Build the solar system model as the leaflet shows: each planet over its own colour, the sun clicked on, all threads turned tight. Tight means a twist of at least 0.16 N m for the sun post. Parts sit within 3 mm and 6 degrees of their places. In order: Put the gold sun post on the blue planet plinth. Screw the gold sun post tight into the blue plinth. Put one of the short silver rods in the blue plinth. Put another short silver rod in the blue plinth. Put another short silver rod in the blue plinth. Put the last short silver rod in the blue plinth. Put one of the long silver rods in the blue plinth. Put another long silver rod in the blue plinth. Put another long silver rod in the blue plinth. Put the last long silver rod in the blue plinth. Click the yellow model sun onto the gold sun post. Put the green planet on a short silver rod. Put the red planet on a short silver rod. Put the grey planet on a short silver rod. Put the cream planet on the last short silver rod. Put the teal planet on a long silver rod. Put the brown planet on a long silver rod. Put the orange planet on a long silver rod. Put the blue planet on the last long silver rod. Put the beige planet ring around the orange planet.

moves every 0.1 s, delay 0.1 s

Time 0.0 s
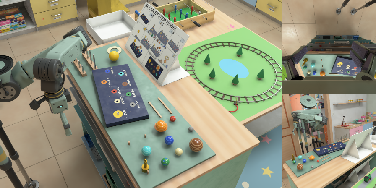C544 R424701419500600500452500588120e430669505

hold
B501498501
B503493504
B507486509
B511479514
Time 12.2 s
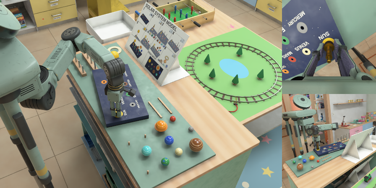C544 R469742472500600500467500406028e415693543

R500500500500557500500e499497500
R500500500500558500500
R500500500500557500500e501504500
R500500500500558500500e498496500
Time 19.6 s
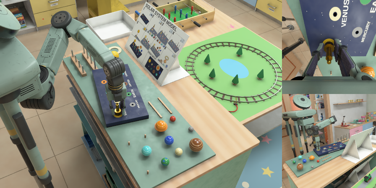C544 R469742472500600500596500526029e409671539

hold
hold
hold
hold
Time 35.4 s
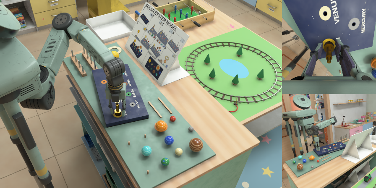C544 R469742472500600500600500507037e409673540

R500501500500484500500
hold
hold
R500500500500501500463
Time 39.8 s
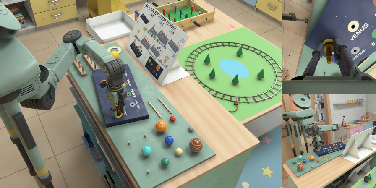C544 R469743472500600500560500580028e416697544

hold
R500500500500500500500
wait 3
R500500500500499500510
R500500500500500500508
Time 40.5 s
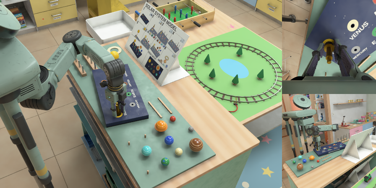C544 R469743472500600500561500579029e416698544

R500500500500500500500
hold
R500500500500498500500
R500500500500482500500
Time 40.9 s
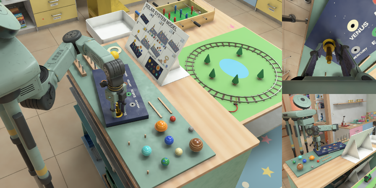C544 R469743472500600500561500579037e416698544

R501499501500463500500
R501499501500452500500
R500499500500448500500
R500499500500448500500
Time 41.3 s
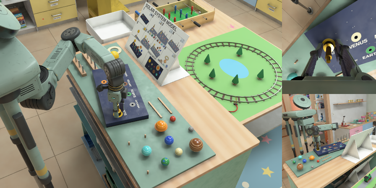C544 R469743472499600500504500600037e415692543

R500500500500447499500
R500500500500448500500
R500500500500448500500
R500499500500448500500
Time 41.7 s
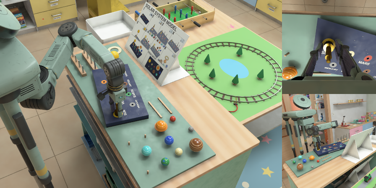C544 R469743472500600500441500581037e413687543

R500500500500448500500
R500500500500448500500
R500500500500449500500
R500500500500448500500
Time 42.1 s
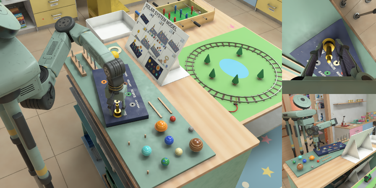C544 R469743472500600500401500510037e411676541

R500500500500449500500e497494499
R500500501500449499500e498500500
R500500500500449499500
R500500500500448500500e500500500
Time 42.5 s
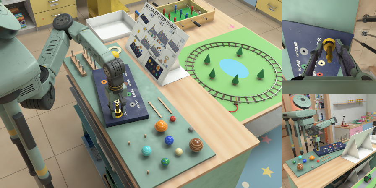C544 R469743473500600500414500448037e410675540

R500500500500448500500
R500500500500459500500e499496499
R500500500500471500500e500499500
R500501500500485500500
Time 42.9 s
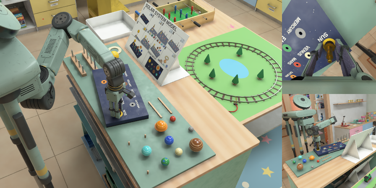C544 R469743472500600500467500406037e410673540

hold
R500500500
R500499500500500500463
R500500500
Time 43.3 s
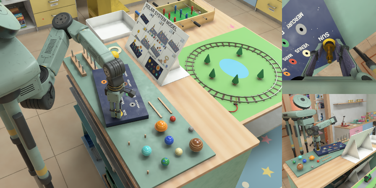C544 R469743472500600500472500404037e410673540

R500500500
hold
hold
hold
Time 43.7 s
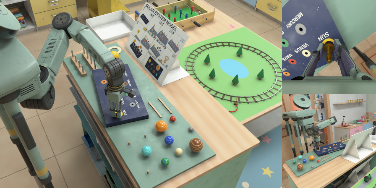C544 R469743472500600500472500404029e410673540

hold
hold
hold
hold
